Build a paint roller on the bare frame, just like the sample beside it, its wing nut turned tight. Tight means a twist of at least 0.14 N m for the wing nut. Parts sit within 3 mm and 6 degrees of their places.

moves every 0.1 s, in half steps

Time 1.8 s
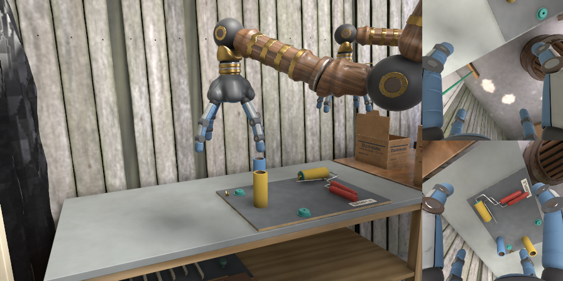C511 R634534578500600500420500440196t500390679i609500679m500609679r391500679e730470538 L513542467500600500580500560195t500610679i610500679m500390679r390500679e592505407

R501498498 L501498498
B502503498
B507511492
B514522484
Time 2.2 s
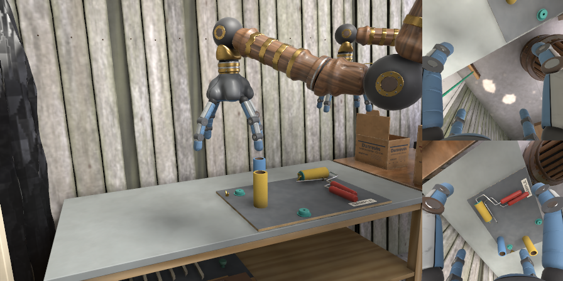C511 R634534579500600500419500441196t500390679i609500679m500609679r391500679e729470538 L512542469500600500581500559195t500610679i610500679m500390679r390500679e589505407

B521532477
B526541472
B530547467
B533551464
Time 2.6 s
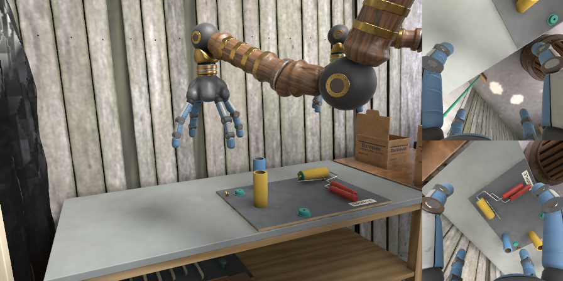C511 R627534582500600500414500449196t500390679i609500679m500609679r391500679e720470532 L495542485500600500586500551195t500610679i610500679m500390679r390500679e570504415

B535552463
R505498496 B534551463
L504498498 B531547465
B527541469
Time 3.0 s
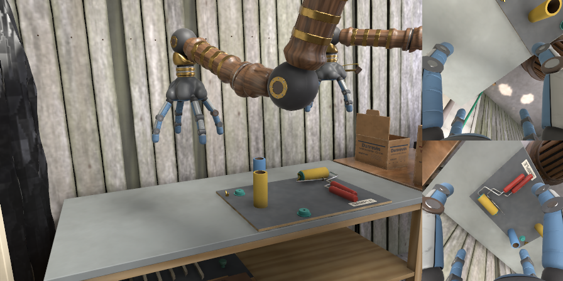C511 R621534586500600500409500459196t500390679i609500679m500609679r391500679e709470526 L479543504500600500591500541195t500610679i610500679m500390679r390500679e546504426

B522534475
B516526482
B510516489
hold
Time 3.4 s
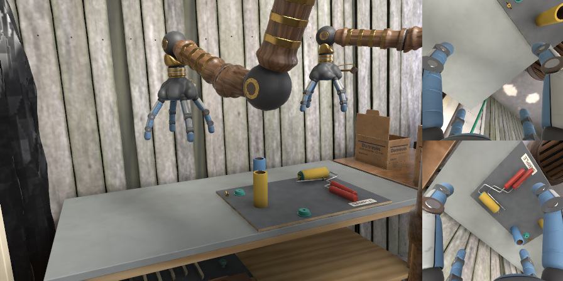C511 R619534588500600500407500464196t500390679i609500679m500609679r391500679e702470523 L473543513500600500593500536195t500610679i610500679m500390679r390500679e534505433

hold
B500500500
R501504498e491504506 L501504498e494502508
R496520499e491518506 L496522499e494516508
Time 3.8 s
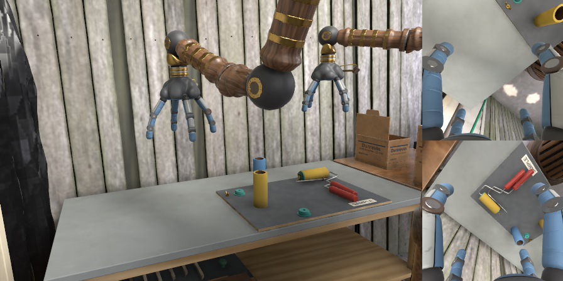C511 R620535588500600500407500464196t500390679i609500679m500609679r391500679e702471524 L474543513500600500593500536195t500610679i610500679m500390679r390500679e533505434

R493538500e494532505 L494540501e498532506
R497546498e495540504 L497548498e499540504
R501548498e494544501 L500548497e498540503
R502542497e494542501 L502542497e498538503
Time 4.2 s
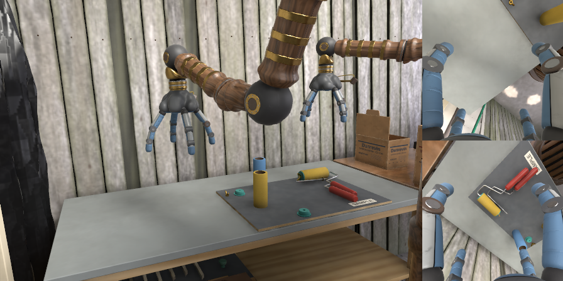C511 R619544588500600500407500464196t500390679i609500679m500609679r391500679e701480523 L473553513500600500593500536195t500610679i610500679m500390679r390500679e533513433

R502532497e496536505 L502532497e495536506
R502518497e497526508 L502518497e496530509
hold
hold
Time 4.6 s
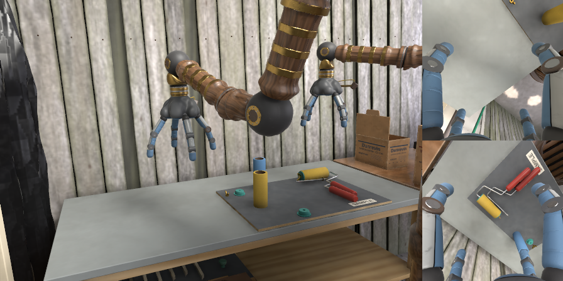C511 R619549588500600500407500464196t500390679i609500679m500609679r391500679e702486524 L474557513500600500593500536195t500610679i610500679m500390679r390500679e533520434

hold
hold
hold
R490504480500494500500t500505500i495500500m500495500r505500500 Lt500494500i494500500m500506500r506500500
R480510460500488500500t500511500i489500500m500489500r511500500 Lt500489500i489500500m500511500r511500500
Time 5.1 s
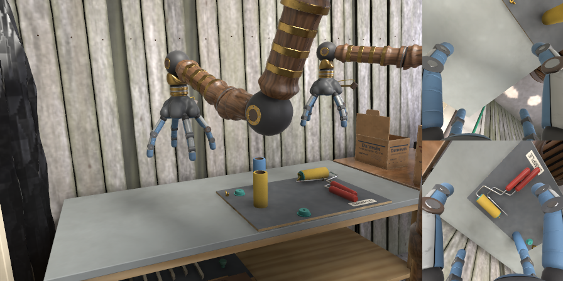C511 R619549588500600500407500463196t500391679i609500679m500609679r391500679e702486523 L473557513500600500593500536195t500610679i610500679m500390679r390500679e533520434

R468514439500480500500t500511500i489500500m500489500r511500500 Lt500489500i488500500m500512500r512500500
R459518425500474500500t500509500i489500500m500489500r511500500 Lt500491500i489500500m500511500r511500500
R454522414500470500500t500506500i489500500m500489500r511500500 Lt500494500i489500500m500511500r511500500
R451526409500468500500t500505500i489500500m500489500r511500500 Lt500495500i489500500m500511500r511500500
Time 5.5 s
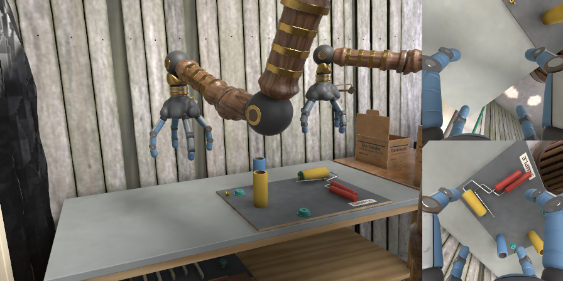C511 R610554571500600500416500445169t500405679i593500679m500593679r407500679e701491519 L473558513500600500593500536168t500595679i593500679m500407679r407500679e533520434

R449526408500468500500t500506500i489500500m500489500r511500500 Lt500495500i489500500m500511500r511500500
R449526408500468500500t500507500i489500500m500489500r511500500e481512496 Lt500493500i489500500m500511500r511500500
R448526405500468500500t500508500i489500500m500489500r511500500 Lt500492500i489500500m500511500r511500500
R450526406500468500500t500508500i489500500m500489500r511500500 Lt500491500i489500500m500511500r511500500
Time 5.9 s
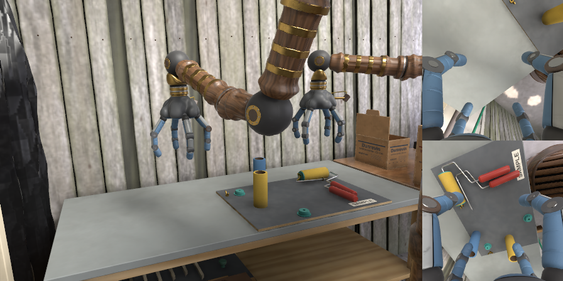C511 R599560551500600501432501426147t500413679i580500679m500580679r420500679e697494517 L473558513500600500593500536146t500587679i579500679m500421679r421500679e533520434

R450526406497468500500t500509500i489500500m500489500r511500500 Lt500491500i489500500m500511500r512500500
R449524408497468500500t500509500i489500500m500489500r511500500 Lt500491500i488500500m500512500r512500500
R449524408500468500500t500509500i488500500m500488500r512500500 Lt500491500i488500500m500512500r512500500
R452528407500468500500t500509500i488500500m500488500r512500500 Lt500491500i488500500m500512500r512500500
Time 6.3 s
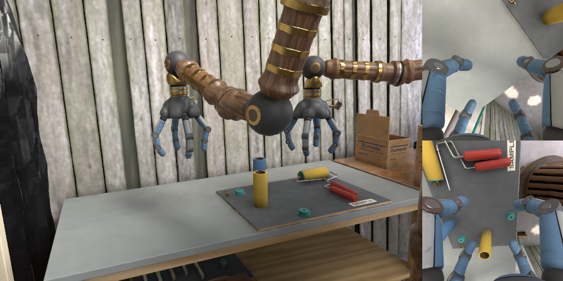C511 R587566531501600501453501412122t500424679i566500679m500566679r434500679e690498516 L473558513500600500593500536121t500575679i566500679m500434679r435500679e533520434

R452536410499466502500t500509500i488500500m500488500r512500500 Lt500490500i488500500m500512500r512500500
R455546417499464502500t500511500i487500500m500487500r513500500 Lt500488500i488500500m500512500r512500500
R462562427499464502500t500512500i487500500m500487500r513500500 Lt500488500i487500500m500513500r513500500
R469578437499464502500t500512500i487500500m500487500r513500500 Lt500488500i487500500m500513500r513500500
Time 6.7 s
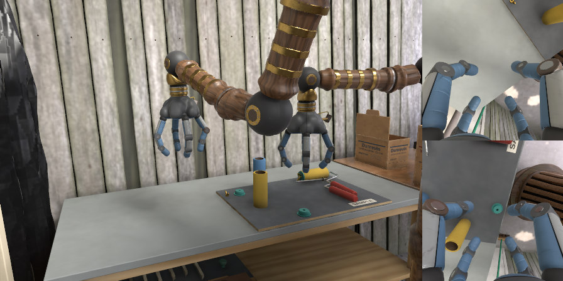C511 R577577512501600500478500402094t500438679i551500679m500551679r449500679e681500515 L473558513500600500593500536093t500561679i551500679m500449679r449500679e533520434

R476588452499466502500t500513500i487500500m500487500r513500500 Lt500487500i494500500m500506500r506500500
R482588467502470501500t500513499i494500499m500494499r506500499 Lt500487500i495500500m500505500r505500500
R491568478502478501500t500513499i494500499m500494499r506500499 Li498500500m500502500r502500500
R497544488500486503500t500512500 Lt500493498i486500496m500514496r514500496
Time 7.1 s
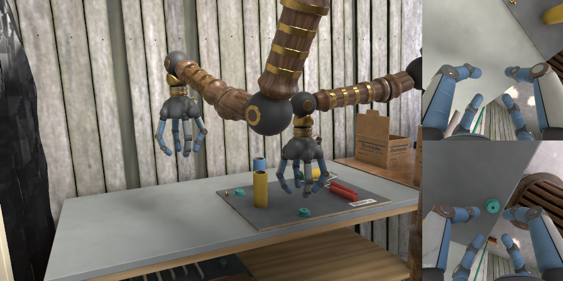C511 R573595504501600500501500400067t500454679i540500679m500540679r460500679e674502514 L473558513500600500593500536070t500546679i543500679m500457679r457500679e533520434

R501522496t500506498i488500496m500487496r512500496 Lt500497500i499500500m500501500r501500500
Rt500501500i499500500m500499500r501500500 Lt500494499i493500498m500507498r507500498
R503498500500500500500t500502500i499500500m500499500r501500500 Lt500499500i505500501m500495501r495500501
Rt500513496i487500495m500488495r513500495 Li504500501m500496501r496500501
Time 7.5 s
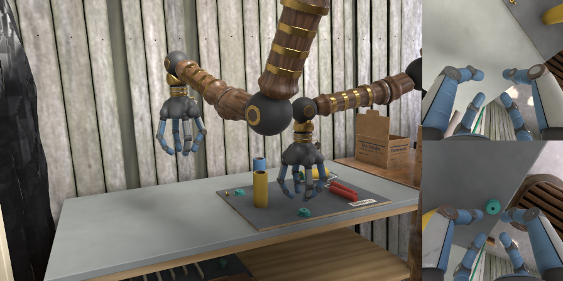C511 R572598504500600500504500400055t500460678i534500677m500534677r466500677e673503513 L473558513500600500593500536058t500541678i537500678m500463678r463500678e533520434

Rt500500501i503500501m500503501r498500501
Rt500498501i505500502r495500502 Lt500500501
hold
L504496498
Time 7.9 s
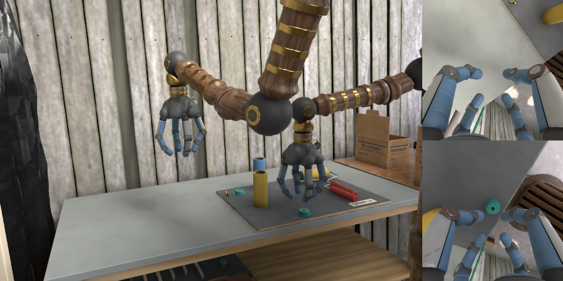C511 R572598504500600500504500400055t500462678i536500678m500536678r464500678e673503513 L473558513500600500593500536064t500542679i541500679m500458679r459500679e533520434

hold
hold
hold
R506510502t500504500i495500500m500496500r505500500 L501498498
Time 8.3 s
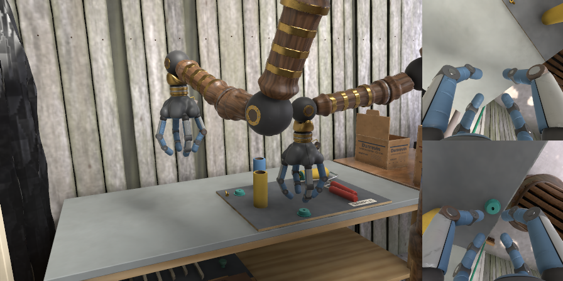C511 R573598504500600500504500400056t500462679i537500679m500538679r463500679e673503513 L473557513500600500593500536064t500542679i542500679m500458679r459500679e533520434

R511524508
R518544513t500504500i495500500m500496500r505500500
R519558514t500504500i495500500m500496500r505500500
R513552510t500504500m500496500
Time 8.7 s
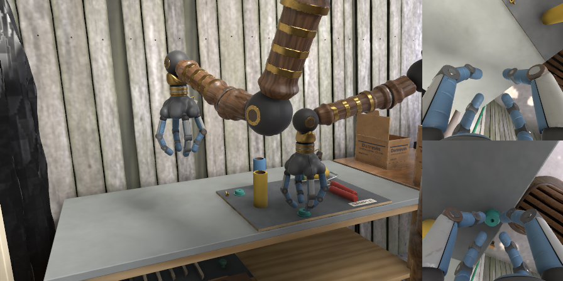C511 R576609507501600500504500400046t500468679i531500679m500533679r469500679e674504512 L473557513500600500593500536064t500542679i542500679m500458679r459500679e533520434

R505538504t500499500i499500500m500499500r501500500
R501524498t500503499i494500498m500495498r506500498
R501514498t500502500i499500500m500498500r501500500
R501506498t500502500i497500499m500497499r503500499
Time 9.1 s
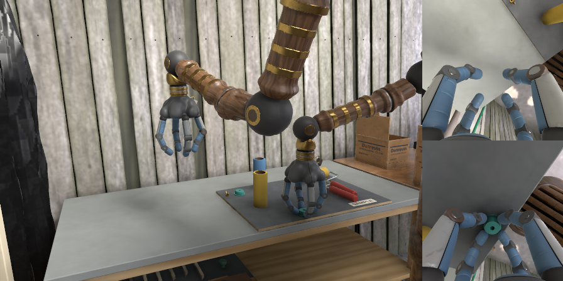C511 R576614507500600500504500400040t500470678i528500678m500529678r472500678e673505510 L473557513500600500593500536064t500542679i542500679m500458679r459500679e533520434

Rt500504499i494500498m500494498r506500498
Rt500500501i501500501m500500501r499500501
Rt500501499i498500499m500499499r502500499
Rt500499501i503500501m500503502r497500501
Ri503500501m500502501r497500501
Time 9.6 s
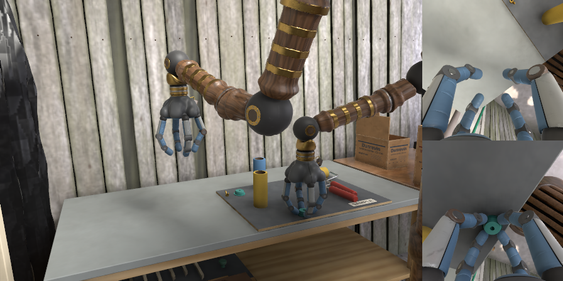C511 R576614507500600500504500400036t500471678i527500678m500527677r473500678e673505510 L473557513500600500593500536064t500542679i542500679m500458679r459500679e533520434

R501496498t500501501i502500501m500500501r498500501
Rt500505500m500496500
Rt500505500
Rt500505500i499500500m500496500
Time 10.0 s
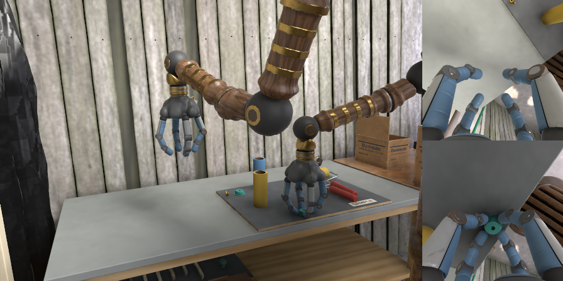C511 R576613507500600500504500400033t500474679i529500679m500527679r471500679e673505510 L473557513500600500593500536064t500542679i542500679m500458679r459500679e533520434

Rt500502499i496500499m500497499r504500499
Rt500504497i492500496m500492496r508500496
Rt500507495i488500494m500488493r512500494
Rt500508496i490500495m500488494
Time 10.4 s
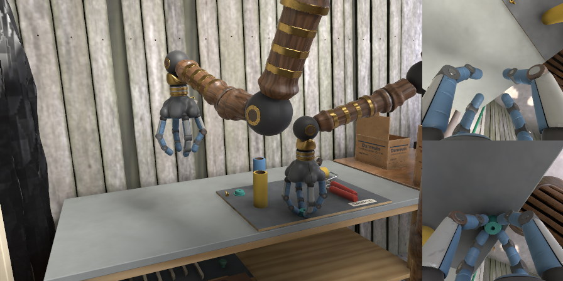C511 R576613507500600500504500400031t500475678i526500677m500526678r475500677e673505510 L473557513500600500593500536064t500542679i542500679m500458679r459500679e533520434

Rr508500496
Rr508500497
hold
hold
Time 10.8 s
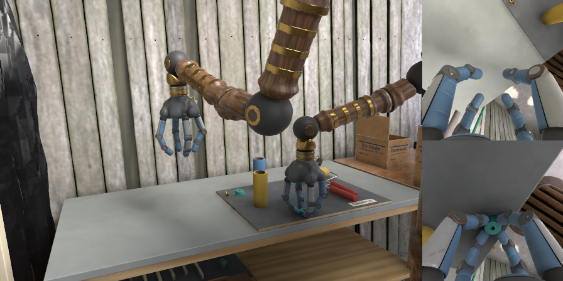C511 R576613507500600500504500400031t500475678i526500677m500526678r475500677e673505510 L473557513500600500593500536064t500542679i542500679m500458679r459500679e533520434

R504484501499500502500 L520496503506502495500t500497499i497500499m500503499r503500499
R508466506496502502500 L540496510512502491500t500494498i492500498m500508498r508500498
R523448522491508506500 L546494512514502491500t500498499i497500499m500503499r503500499
R539438541483514510500 L548494513516504489500t500501501i501500501m500499501r499500501
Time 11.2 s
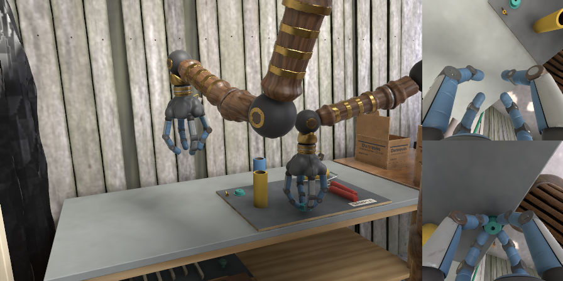C511 R578607509498600497501497400031t500475678i526500677m500526678r475500677e678503512 L480557515505600507593493535054t500537678i537500678m500463678r464500678e536521431

R551434555476518512500 L558494516519504484500
R555436560473520513500 L569494521523506482500
R555436563473522513500 L578494523527506480500
R554436562475522514500i492501496 L584494525528506479500
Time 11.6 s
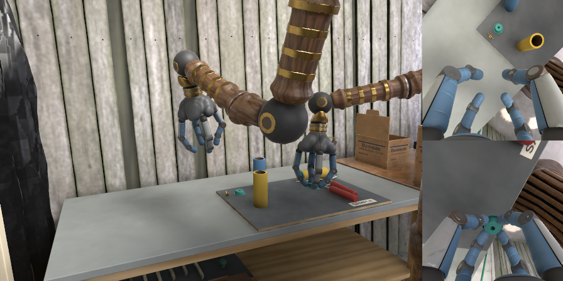C511 R588593521487597480488479403031t500475678i526500677m500526678r475500677e697498513 L495556521518596523593476528060t500540679i539500679m500460679r461500679e541524425

R556438562475520514500 L588494525529506477500
R555440560473520513500 L588496525531506475500
R555440560473520513500 L588496525532508477500
R555438560473520513500 L587496527532508477500
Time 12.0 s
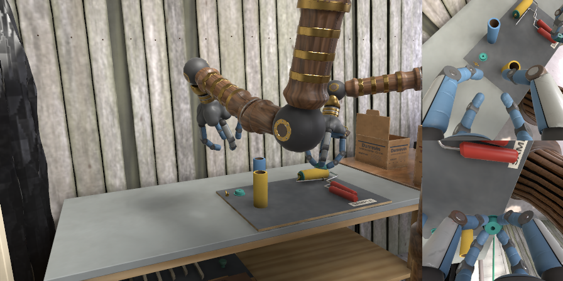C511 R600579535472590465476459412031t500475678i526500677m500526678r475500677e710495511 L515554527535584542588456516060t500540679i540500679m500460679r461500679e547527416

R553438559473522513500 L587496527531506475500
R553440559475522514500 L587496527531506475500
R553440559475520514500 L588496525532506477500
R553440559475520514500 L590496527532506477500
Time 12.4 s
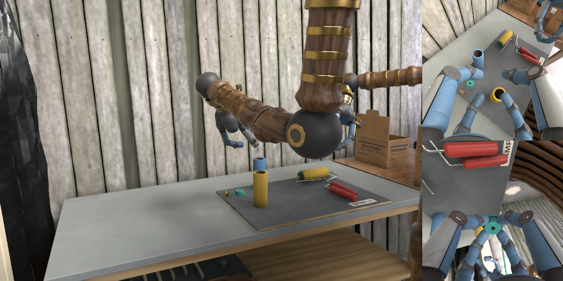C511 R610567546459580456469442425031t500475678i526500677m500526678r475500677e717493509 L532553534549568555581441502060t500540679i540500679m500460679r461500679e552528407

R553440556475520514500 L587496527532506477500
R553440556473520513500e509482514 L587498527531506478500
R552440558473520513500e506478519 L587498527531506478500
R550442557475520514500e501480518 L586498529532506477500
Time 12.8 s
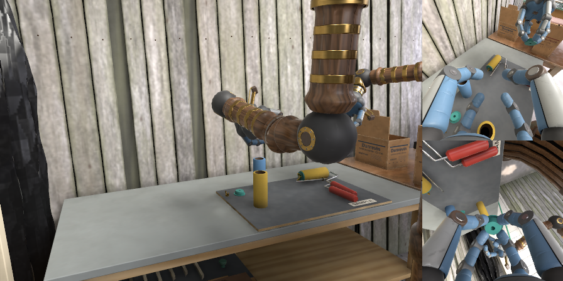C511 R623551561442563449465424446031t500475678i526500677m500526678r475500677e720489511 L555551542562542566568429481060t500540679i540500679m500460679r461500679e555529401

R544448548478518513500e501484516 L587498527532506477500
R538456540480516510500 L589498528532506477500
R531462533484512508500 L589498528529506477500
R524468525488510506500t500508496i492501497m501488494r507500497 L589498528529506477500
